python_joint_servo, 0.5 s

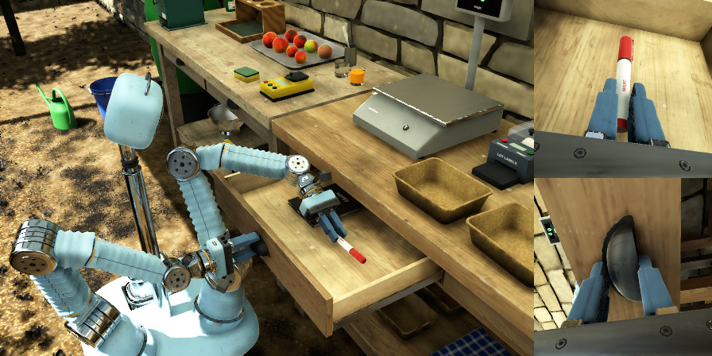R joints -26 10 38 138 140 37 107, 198 229 48, -1 100 0, 0 0 -100, 33. L joints 46 -42 -11 127 46 52 96, 289 432 53, 90 2 -44, 2 -100 0, 16. Torso joints 154. Camera 1156 -188 906, -76 37 -53, 47 88 -6
right.servo_j([-0.446, 0.168, 0.669, 2.405, 2.451, 0.653, 1.875])
right.gripper.move(0.033)
left.servo_j([0.799, -0.742, -0.196, 2.218, 0.810, 0.904, 1.674])
left.gripper.move(0.016)
torso.move(0.154)

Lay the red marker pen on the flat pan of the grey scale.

right.servo_j([-0.491, 0.229, 0.662, 2.364, 2.521, 0.638, 1.796])
right.gripper.move(0.000)
left.servo_j([0.978, -0.752, -0.036, 1.866, 0.746, 1.056, 2.022])
left.gripper.move(0.014)
torso.move(0.155)
